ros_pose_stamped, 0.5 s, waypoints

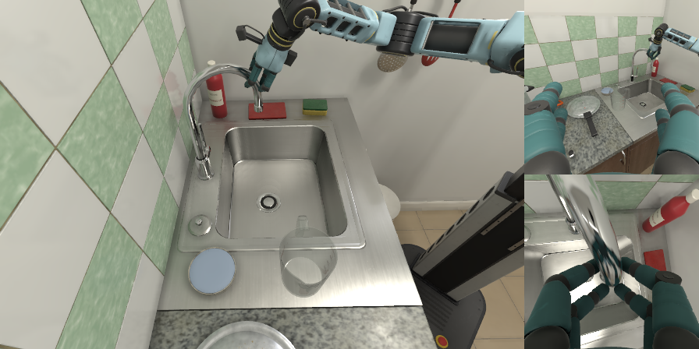R 344 -723 1197, 11 -46 -88, -79 -58 21, 13, tips 19 -14 130, 19 15 130, -19 11 129, -19 -11 129. L 436 108 1333, 30 -95 -10, -95 -30 -5, 112, tips 19 66 131, 19 -66 131, -19 -66 131, -19 66 131. Camera 778 -264 1582, -45 -46 -77, -70 72 -2
right_pose: {position: {x: 0.3441, y: -0.7225, z: 1.1974}, orientation: {x: 0.876, y: -0.415, z: 0.154, w: 0.191}}
right_gripper: {position: 0.0126}
right_thumb: {thumb_x: 0.0188, thumb_y: -0.0140, thumb_z: 0.1303}
right_index: {index_x: 0.0186, index_y: 0.0148, index_z: 0.1303}
right_middle: {middle_x: -0.0186, middle_y: 0.0108, middle_z: 0.1290}
right_ring: {ring_x: -0.0186, ring_y: -0.0106, ring_z: 0.1292}
left_pose: {position: {x: 0.4362, y: 0.1082, z: 1.3326}, orientation: {x: 0.587, y: -0.452, z: 0.551, w: 0.384}}
left_gripper: {position: 0.1117}
left_thumb: {thumb_x: 0.0186, thumb_y: 0.0661, thumb_z: 0.1310}
left_index: {index_x: 0.0186, index_y: -0.0662, index_z: 0.1310}
left_middle: {middle_x: -0.0186, middle_y: -0.0662, middle_z: 0.1310}
left_ring: {ring_x: -0.0186, ring_y: 0.0662, ring_z: 0.1310}

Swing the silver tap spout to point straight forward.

right_pose: {position: {x: 0.3796, y: -0.6733, z: 1.1968}, orientation: {x: 0.840, y: -0.485, z: 0.169, w: 0.174}}
right_gripper: {position: 0.0129}
right_thumb: {thumb_x: 0.0187, thumb_y: -0.0151, thumb_z: 0.1305}
right_index: {index_x: 0.0186, index_y: 0.0142, index_z: 0.1301}
right_middle: {middle_x: -0.0186, middle_y: 0.0145, middle_z: 0.1303}
right_ring: {ring_x: -0.0186, ring_y: -0.0145, ring_z: 0.1300}
left_pose: {position: {x: 0.4371, y: 0.1082, z: 1.3324}, orientation: {x: 0.586, y: -0.452, z: 0.552, w: 0.384}}
